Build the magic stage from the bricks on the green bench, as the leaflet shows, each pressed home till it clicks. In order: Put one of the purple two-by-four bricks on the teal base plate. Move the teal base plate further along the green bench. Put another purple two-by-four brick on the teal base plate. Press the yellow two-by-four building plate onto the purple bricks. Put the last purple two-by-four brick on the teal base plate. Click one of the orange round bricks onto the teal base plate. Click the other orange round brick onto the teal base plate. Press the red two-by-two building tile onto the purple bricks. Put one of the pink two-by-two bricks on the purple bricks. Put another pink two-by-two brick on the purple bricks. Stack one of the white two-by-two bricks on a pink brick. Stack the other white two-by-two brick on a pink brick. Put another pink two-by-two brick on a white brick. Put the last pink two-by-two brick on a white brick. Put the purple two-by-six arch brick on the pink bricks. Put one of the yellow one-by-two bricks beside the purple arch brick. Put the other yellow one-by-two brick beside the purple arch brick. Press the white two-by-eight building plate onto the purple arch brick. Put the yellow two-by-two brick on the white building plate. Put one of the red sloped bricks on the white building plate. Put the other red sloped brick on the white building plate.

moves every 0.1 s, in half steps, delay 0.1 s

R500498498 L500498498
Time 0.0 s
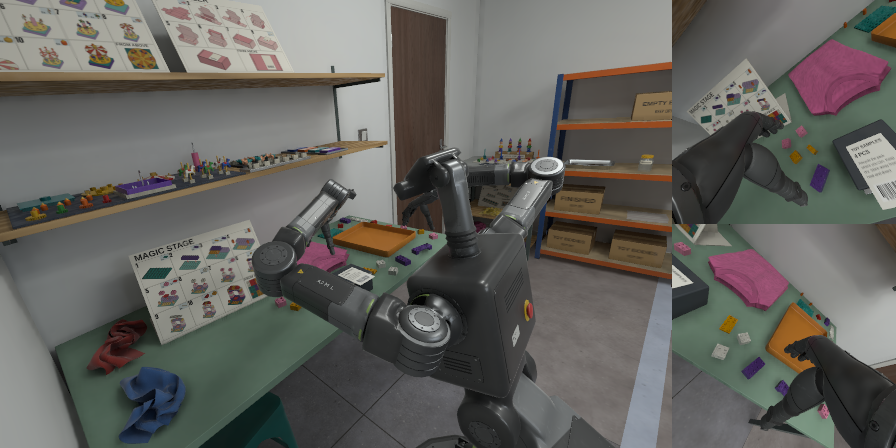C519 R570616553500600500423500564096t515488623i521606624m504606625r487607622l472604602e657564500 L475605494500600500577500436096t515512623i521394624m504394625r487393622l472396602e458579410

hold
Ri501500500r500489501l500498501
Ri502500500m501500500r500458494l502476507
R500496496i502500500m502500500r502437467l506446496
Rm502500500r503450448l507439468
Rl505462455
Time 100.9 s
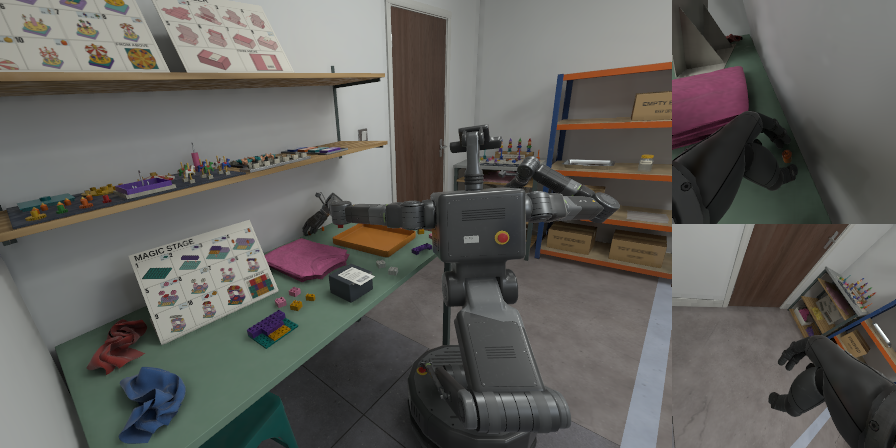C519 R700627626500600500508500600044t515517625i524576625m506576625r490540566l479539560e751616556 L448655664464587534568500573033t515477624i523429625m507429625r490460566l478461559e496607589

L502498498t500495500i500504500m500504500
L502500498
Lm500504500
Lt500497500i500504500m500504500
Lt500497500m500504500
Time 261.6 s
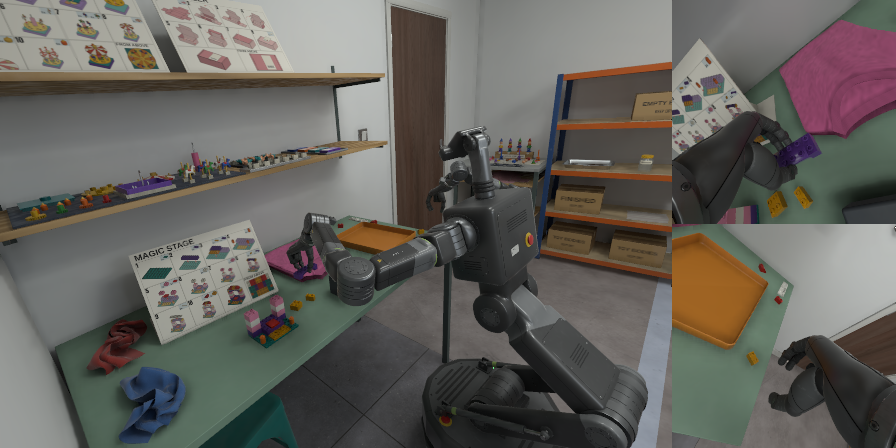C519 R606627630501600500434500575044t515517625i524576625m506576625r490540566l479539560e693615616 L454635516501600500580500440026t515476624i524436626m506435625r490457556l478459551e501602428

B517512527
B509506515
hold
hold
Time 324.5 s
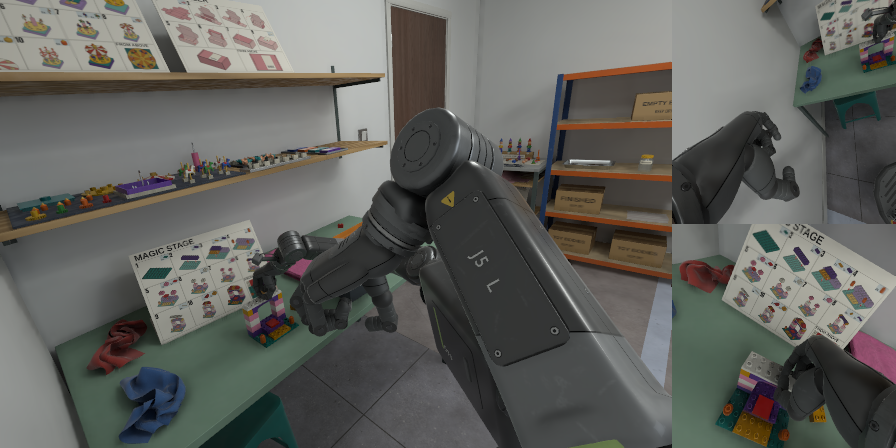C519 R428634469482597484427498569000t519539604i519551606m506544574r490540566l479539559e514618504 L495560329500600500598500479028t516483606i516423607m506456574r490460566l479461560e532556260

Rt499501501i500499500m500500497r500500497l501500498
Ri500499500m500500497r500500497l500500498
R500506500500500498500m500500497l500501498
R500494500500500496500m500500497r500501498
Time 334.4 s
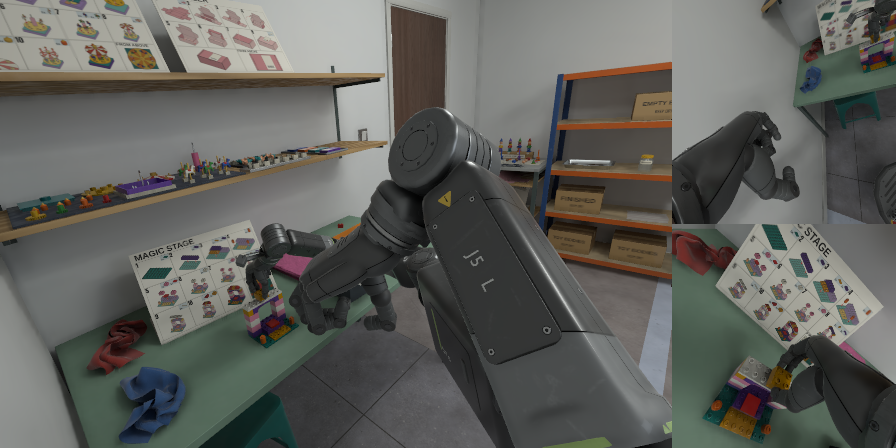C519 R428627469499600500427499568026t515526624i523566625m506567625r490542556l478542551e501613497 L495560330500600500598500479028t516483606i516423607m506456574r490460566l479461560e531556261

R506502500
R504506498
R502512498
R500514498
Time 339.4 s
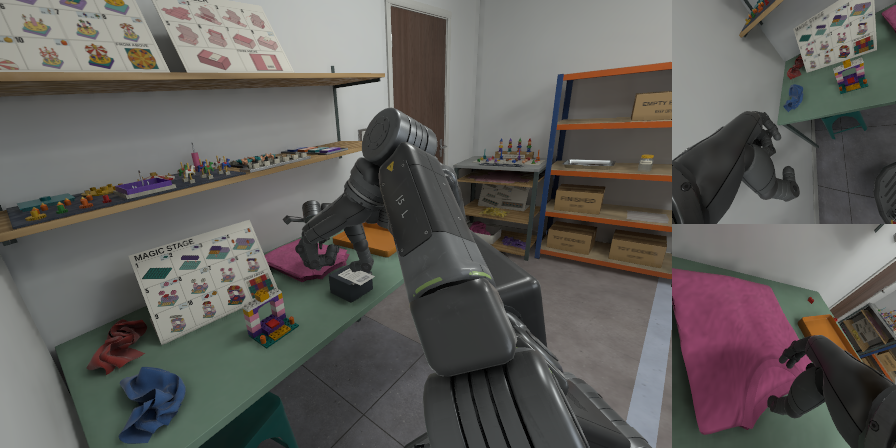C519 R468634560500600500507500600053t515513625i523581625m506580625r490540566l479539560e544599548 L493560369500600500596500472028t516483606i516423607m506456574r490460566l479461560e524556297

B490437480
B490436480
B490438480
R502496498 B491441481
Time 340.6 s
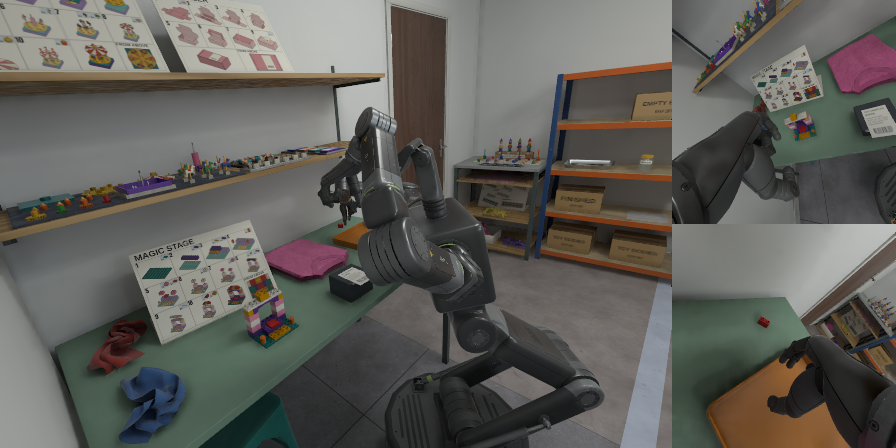C519 R500634641500600500522500598053t515513625i523581625m506580625r490540566l479539560e573599617 L497559448500600500591500458028t516483606i516423607m506456574r490460566l479461560e517557372

hold
hold
hold
hold
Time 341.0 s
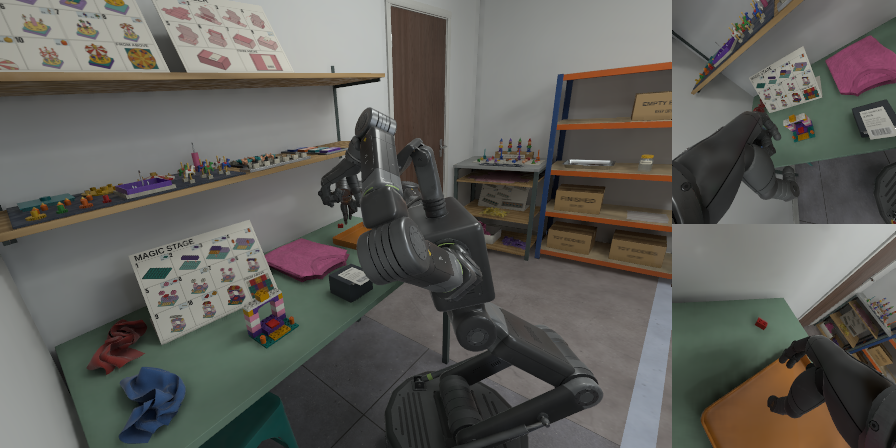C519 R501634641500600500522500598053t515513625i523581625m506580625r490540566l479539560e573599619 L497560448500600500591500458028t516483606i516423607m506456574r490460566l479461560e517557373

hold
hold
hold
R515500513500508500500
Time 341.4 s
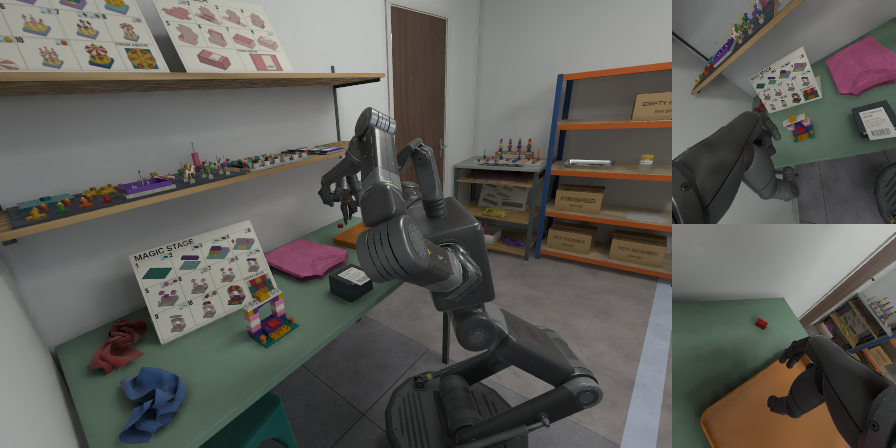C519 R501635642500600500522500598053t515513625i523581625m506580625r490540566l479539560e574599619 L497559449500600500591500458028t516483606i516423607m506456574r490460566l479461560e517556374

R530504533500518500500
R546508554500528500500 L502498500
R557510565500534500500
R563512571500536500500
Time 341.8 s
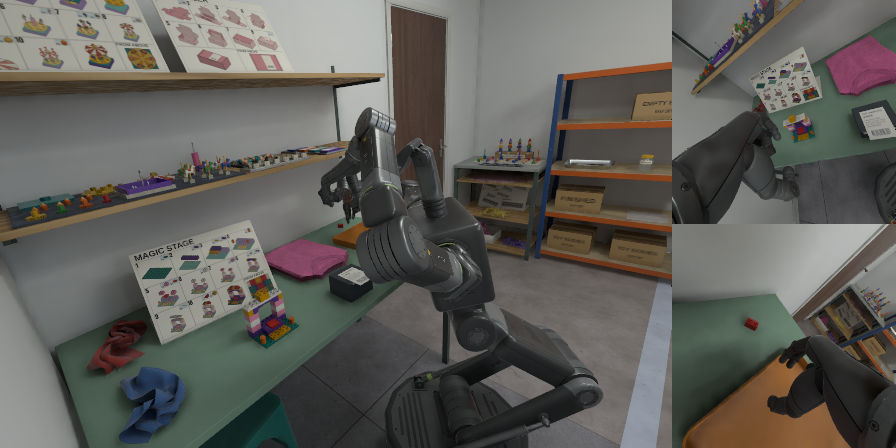C519 R506636648500600500532500595053t515513625i523581625m506580625r490540566l479539560e576597619 L497559449500600500591500458028t516483606i516423607m506456574r490460566l479461560e517556374

R563512571502538500500
R563512573502538500500
R563510573502538500500
R563510573500538500500
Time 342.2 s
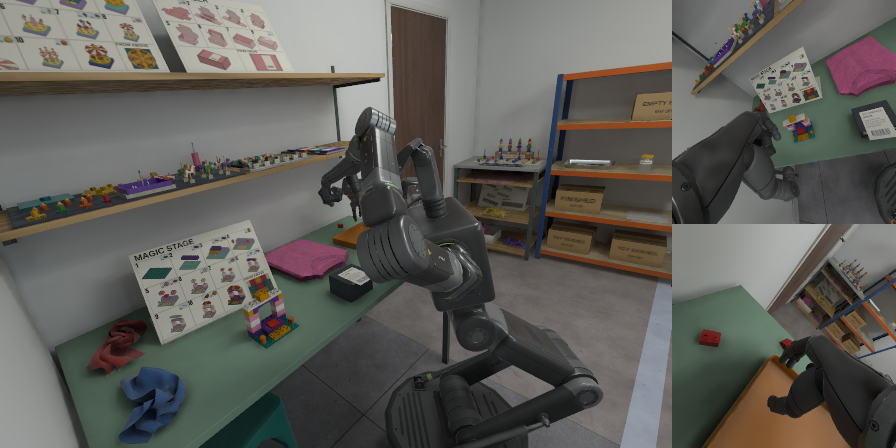C519 R518639663500600500555500583053t515513625i523581625m506580625r490540566l479539560e580595618 L497559449500600500591500458028t516483606i516423607m506456574r490460566l479461560e517556374

R561512571500538500500
R561514571502536500500
R559514569502536500500
R551518558502532500500
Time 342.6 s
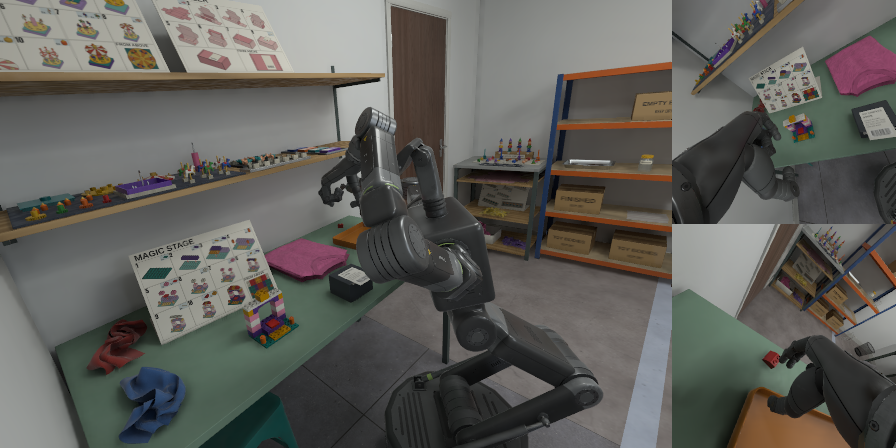C519 R531642677500600499575501566053t515513625i523581625m506580625r490540566l479539560e579595618 L497559449500600500591500458028t516483606i516423607m506456574r490460566l479461560e517556374

R536524540500526500500
R519526521502516498500
R506524506502508498500
R502514498
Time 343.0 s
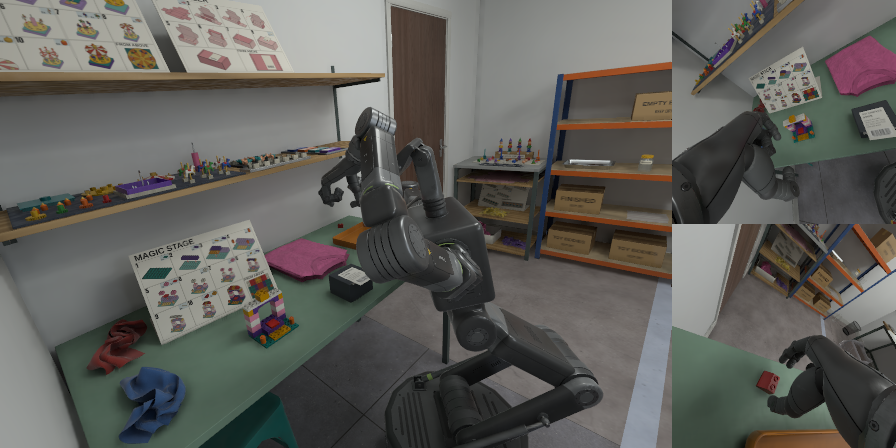C519 R539647687500600499586500551053t515513625i523581625m506580625r490540566l479539560e574599619 L497559449500600500591500458028t516483606i516423607m506456574r490460566l479461560e517556374

hold
hold
R500498498
R500498498
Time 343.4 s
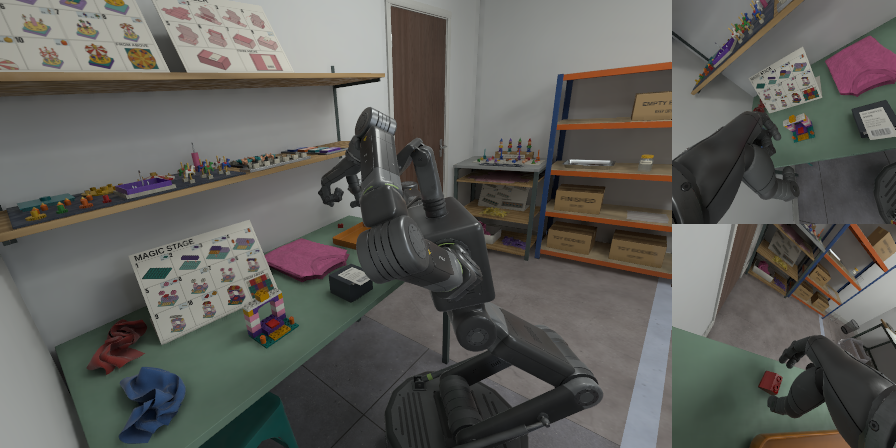C519 R539649687500600500586499550053t515513625i523581625m506580625r490540566l479539560e574600619 L497559449500600500591500458028t516483606i516423607m506456574r490460566l479461560e517556374

hold
hold
R500496498
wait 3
R502508494500502502500t500505500i500495500m500496501
R502520492
R502526494t500505500i500495500m500495500
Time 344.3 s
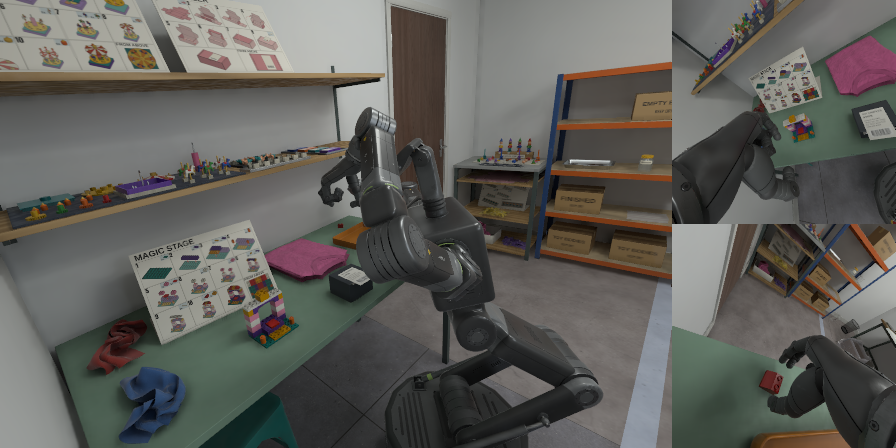C519 R539650687500600500587500550051t515513625i523580625m506580625r490540566l479539560e574600619 L497559449500600500591500458028t516483606i516423607m506456574r490460566l479461560e517556374

R502526496t500505500i500495500m501494500
R502518498t500504500i500495500m501494500
R500510498t500504500i500495500m500495500
Rt500505500i500495500m500494500
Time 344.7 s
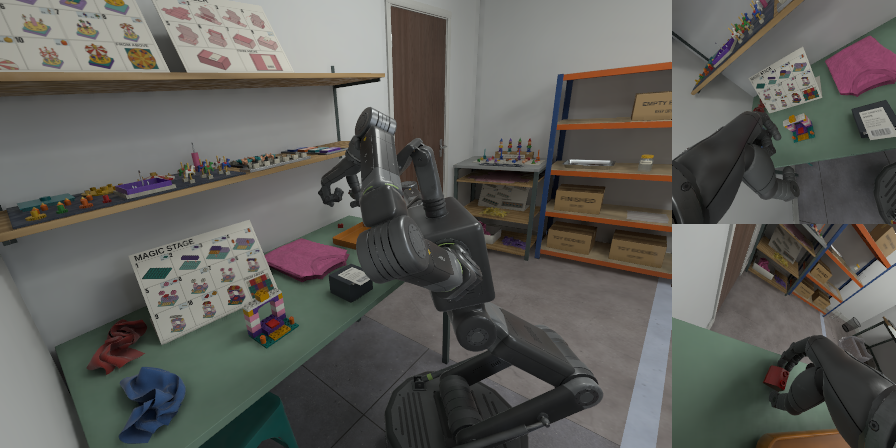C519 R539655686500600500587500550037t515520625i523573625m507572626r490540566l479539560e574600619 L497559449500600500591500458028t516483606i516423607m506456574r490460566l479461560e517556374

Rt500505500i500495500m500494500
Rt500505500i500495500m500494500
Rt500501500i500499500m500499500
Rt501511497i500496499m500495498r500501499l500500499
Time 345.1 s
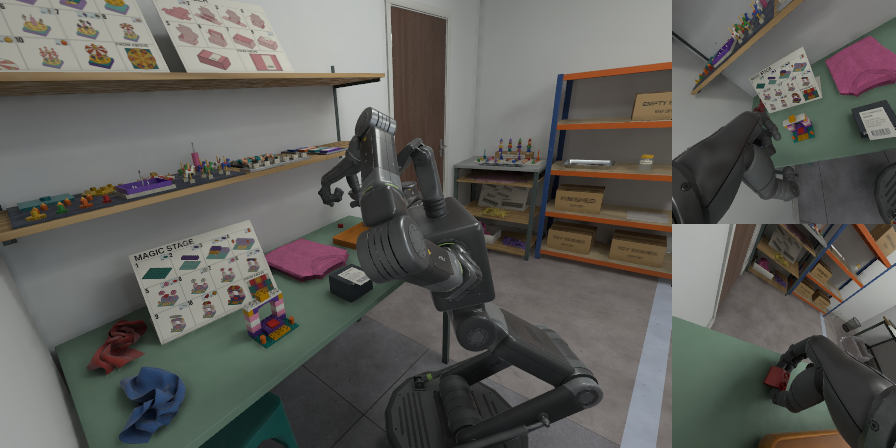C519 R539656686500600500587500550029t515523625i523567626m507566626r490540566l479539560e574600619 L497559449500600500591500458028t516483606i516423607m506456574r490460566l479461560e517556374

Rt502521494i499492497m499491496r500500497l500500497
Rt502528491i499488496m499487494l501500497
Rt502526492r500500497
Ri499487497r500500497l501501497
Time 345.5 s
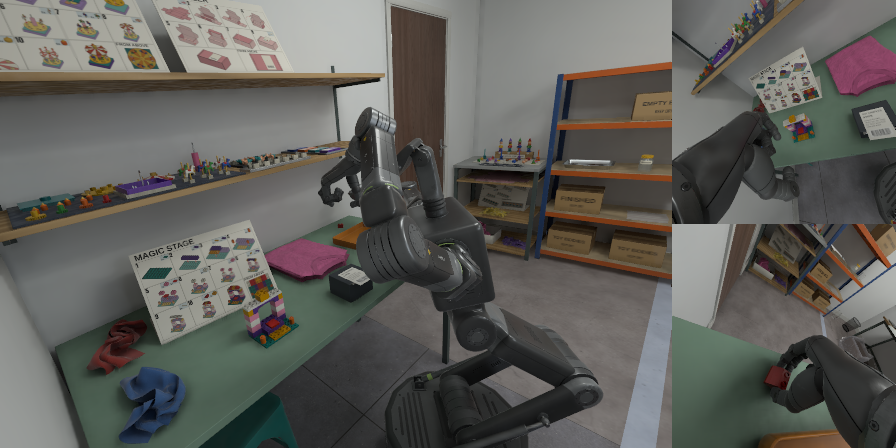C519 R539656686500600500587500550026t516525624i524567625m506566625r490540564l479539557e574600619 L497559449500600500591500458028t516483606i516423607m506456574r490460566l479461560e517556374

R502484498
R500460498500496500500t502526491r500500497l500500498
R496430492500488500500i498488496r500500497l500500498
R491404482500478500500
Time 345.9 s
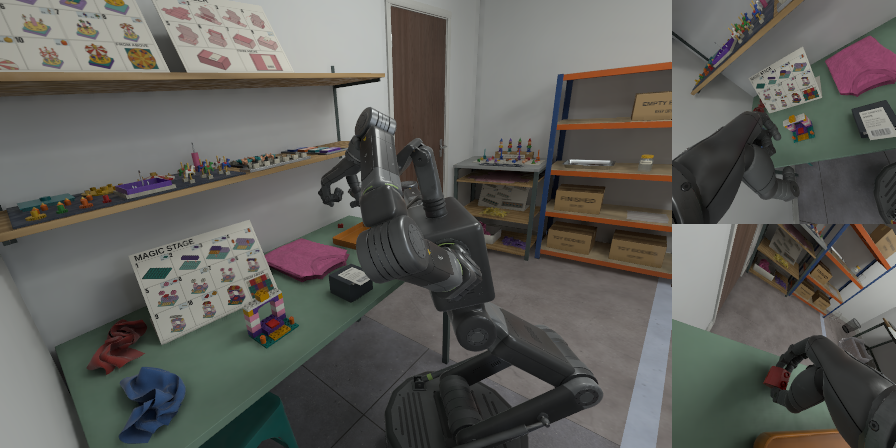C519 R539651686500600500586500551026t515525624i524566625m506566625r490540560l479540554e575599619 L497559449500600500591500458028t516483606i516423607m506456574r490460566l479461560e517556374

R480396467500470500500
R466402448500466500500t502526492r500501498l500501498
R453424428500464500500
R442448415500466500500
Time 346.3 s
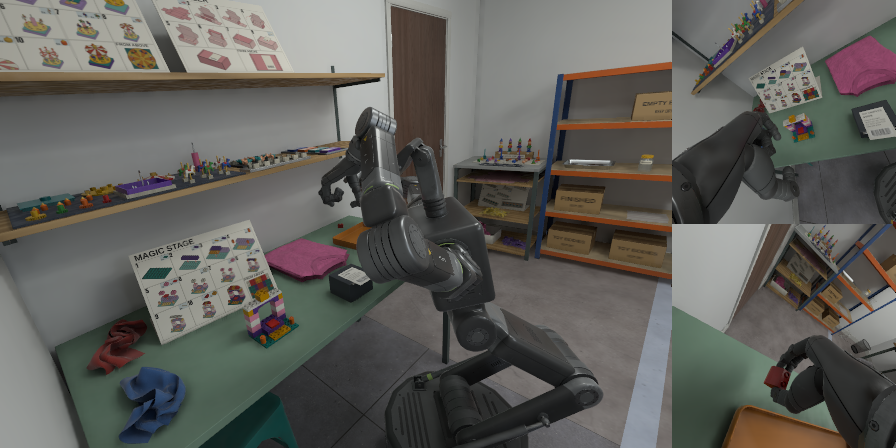C519 R533632678500600500574500568026t515525624i523567625m506566625r490540558l479540552e580594618 L497559449500600500591500458028t516483606i516423607m506456574r490460566l479461560e517556374

R436470405498466498500r500501499l500501499e502506500
R433486401498464498500e492512502
R436494405498466500500
R440498409498468500500r499502499
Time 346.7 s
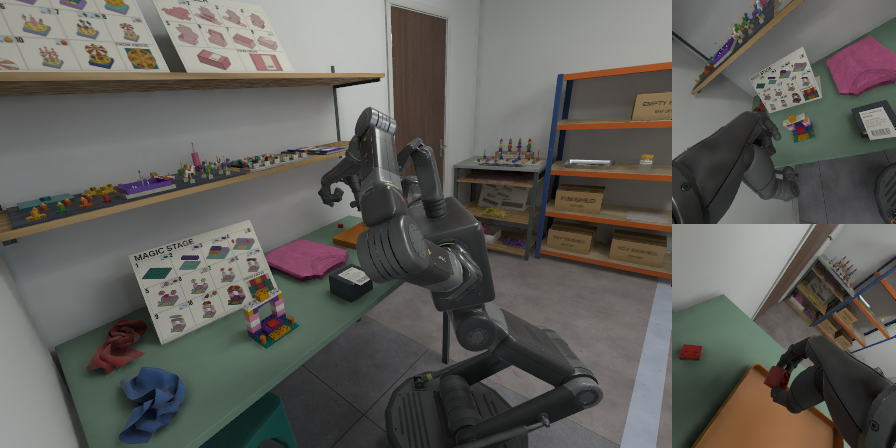C519 R521627660501600500555499584026t515525624i523566625m506566625r490541557l478542551e581594618 L497559449500600500591500458028t516483606i516423607m506456574r490460566l479461560e517556374

R444500416498472500500e478500503 Le500500500
R453500430498476500500e482494501
R461502442498480500500e480492501 Le500500500
R466500450498482500500e482496501
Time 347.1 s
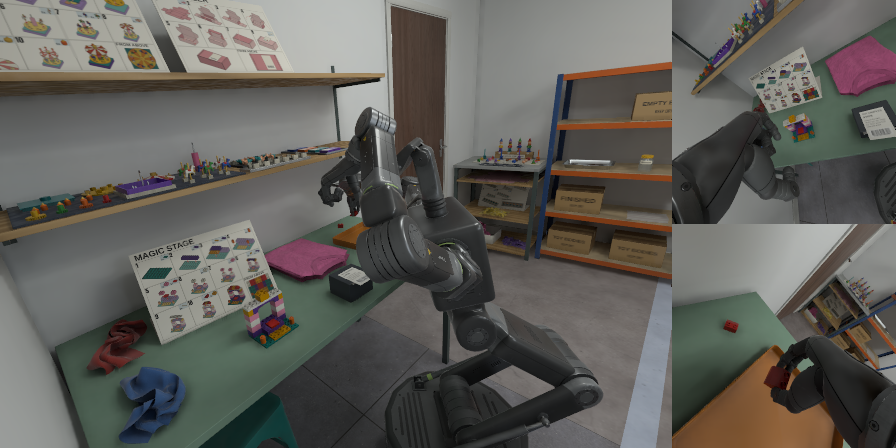C519 R510627645501600500539499592026t515525624i523566625m506566625r490543556l478542551e578594618 L497559449500600500591500458028t516483606i516423607m506456574r490460566l479461560e517556374

R468504451498484500500e484494501
R470514453498482500500e490480498
R472528457498482500500e494466496
R481530471500484500500e502468496
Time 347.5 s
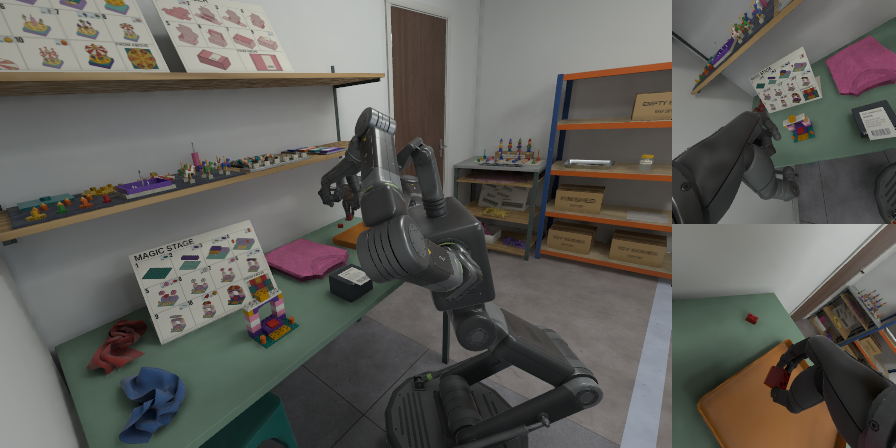C519 R504630635502600499527500596026t515525624i523566625m506566625r490543556l478542551e574592618 L497560449500600500591500458028t516483606i516423607m506456574r490460566l479461560e517556374

R491524488500490502500e506474496
R500516496e508486498
hold
hold
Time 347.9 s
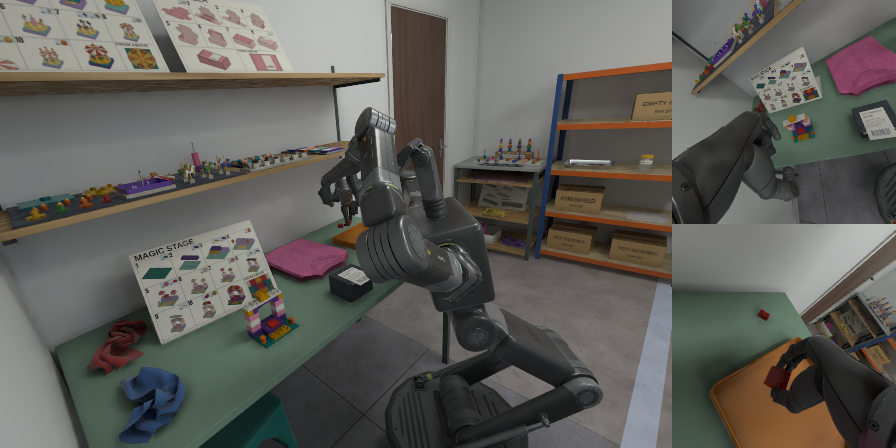C519 R502634633501600499521501598026t515525624i523566625m506566625r490543556l478542551e574587617 L497559449500600500591500458028t516483606i516423607m506456574r490460566l479461560e517556374

hold
B500501500
B502506502
R502496498 B504515506
B507525509
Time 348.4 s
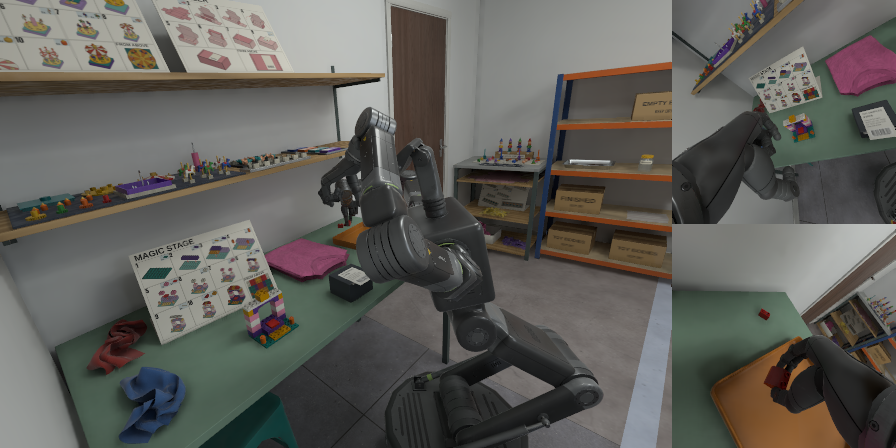C519 R501635632501600499521501598026t515525624i523566625m506566625r490543556l478542551e574587617 L497559449500600500591500458028t516483606i516423607m506456574r490460566l479461560e517556373

B510535513
B513543516
B514550519
B516556521
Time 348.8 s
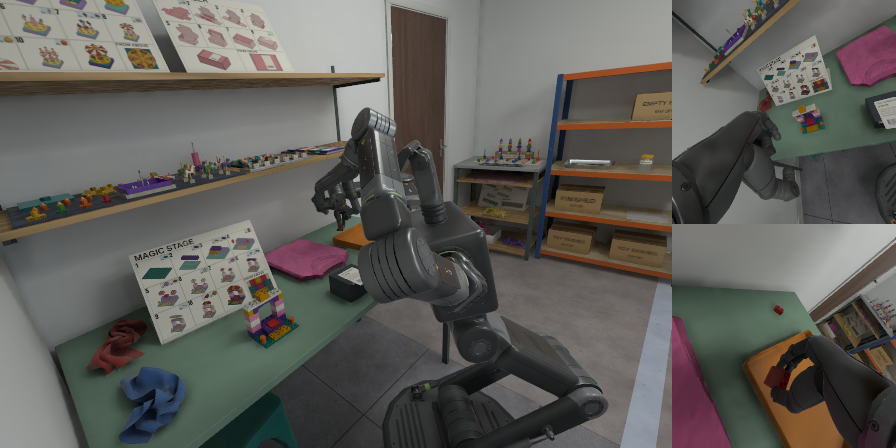C519 R491634615501600499517501598026t515525624i523566625m506566625r490543556l478542551e564586602 L493559431500600500592500462028t516483606i516423607m506456574r490460566l479461560e516557356

B517560522
B518564523
B518565524
B518566525
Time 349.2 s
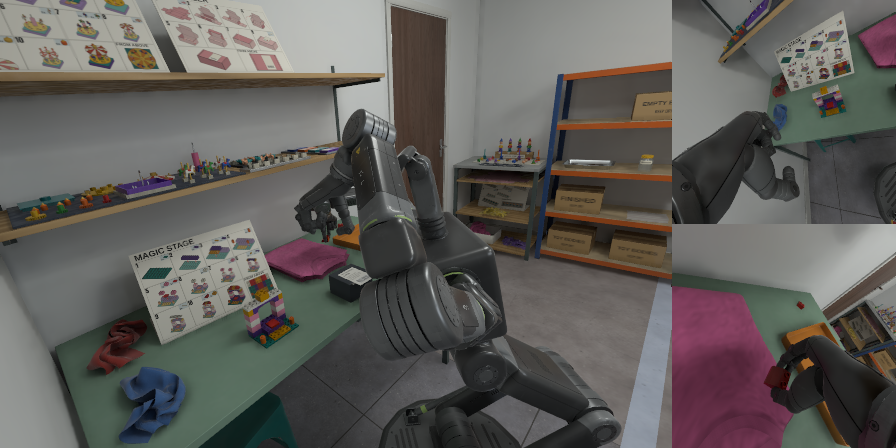C519 R473634583501600499511501599026t515525624i523566625m506566625r490543556l478542551e547587575 L487559400500600500595500468028t516483606i516423607m506456574r490460566l479461560e515556327

R500496498500498500500 B517563524
B516559522
B515554520
B514548518
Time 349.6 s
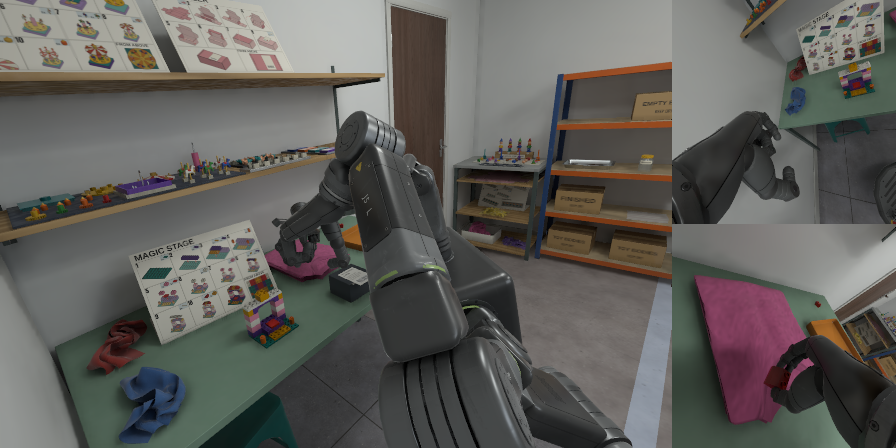C519 R456634547502600499503501600026t515525624i523566625m506566625r490543556l478542551e531587545 L484560365500600500597500475028t516483606i516423607m506456574r490460566l479461560e517556296

B512541515
B509533512
B506522508
R504500506 B503512505
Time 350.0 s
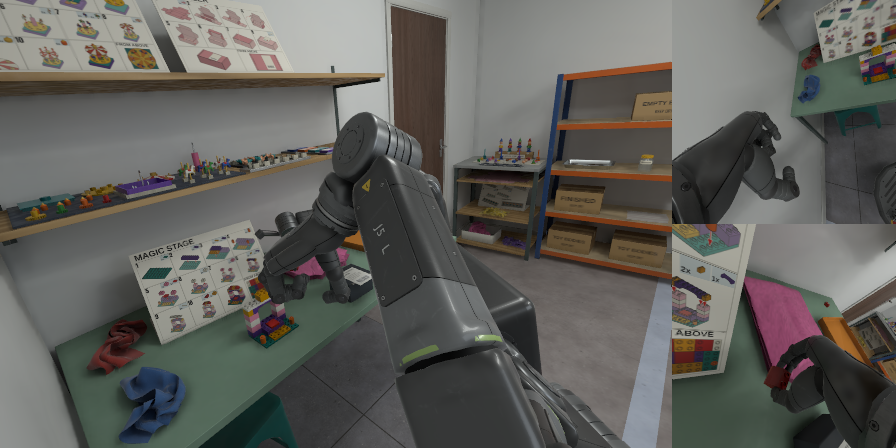C519 R447634523502600500498500600026t515525624i523566625m506566625r490543556l478542551e521587525 L483560343500600500598500479028t516483606i516423607m506456574r490460566l479461560e519556275

hold
hold
hold
hold
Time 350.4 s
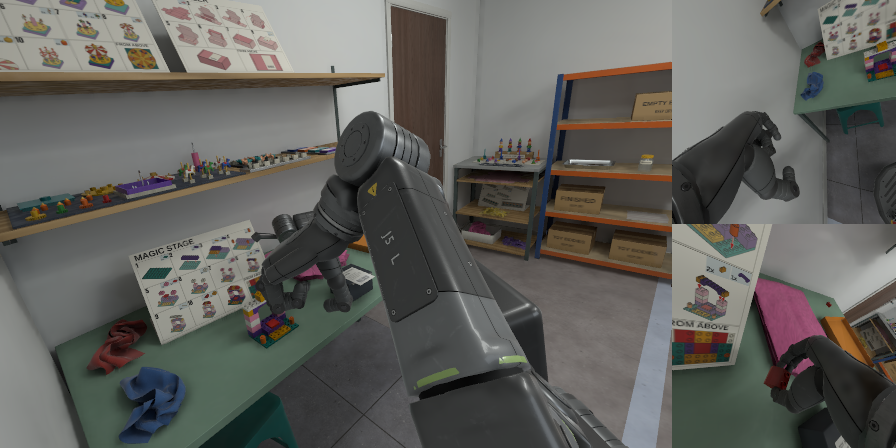C519 R445634520501600499497501600026t515525624i523566625m506566625r490543556l478542551e520586521 L484559340500600500598500480028t516483606i516423607m506456574r490460566l479461560e520556271

hold
hold
hold
hold
